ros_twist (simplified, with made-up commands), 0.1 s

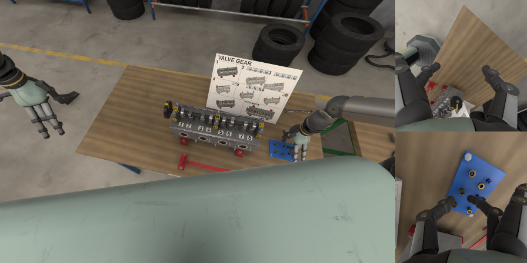R 344 -501 53, 0 1 -100, -99 -16 0, 23, tips 0 -21 145, 23 101 131, 0 19 147, -23 101 131. L 490 451 315, 0 1 -100, 99 17 0, 83, tips 0 52 145, 23 -102 130, 0 -49 146, -23 -102 129. Base. Camera 116 -8 780, 44 -6 -90, -13 -99 0

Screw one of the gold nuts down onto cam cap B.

right_twist: {linear: {x: 0.001, y: -0.001, z: -0.059}, angular: {x: 0.00, y: 0.00, z: 0.00}}
right_gripper: {position: 0.023}
right_thumb: {thumb_x: 0.000, thumb_y: 0.000, thumb_z: 0.000}
right_index: {index_x: 0.000, index_y: 0.000, index_z: 0.000}
right_middle: {middle_x: 0.000, middle_y: 0.000, middle_z: 0.000}
right_ring: {ring_x: 0.000, ring_y: 0.000, ring_z: 0.000}
left_twist: {linear: {x: 0.000, y: 0.000, z: 0.000}, angular: {x: 0.00, y: 0.00, z: 0.00}}
left_gripper: {position: 0.084}
left_thumb: {thumb_x: 0.000, thumb_y: 0.000, thumb_z: 0.000}
left_index: {index_x: 0.000, index_y: 0.000, index_z: 0.000}
left_middle: {middle_x: 0.000, middle_y: 0.000, middle_z: 0.000}
left_ring: {ring_x: 0.000, ring_y: 0.000, ring_z: 0.000}
cmd_vel: {linear: {x: 0.000, y: 0.000}, angular: {z: 0.00}}
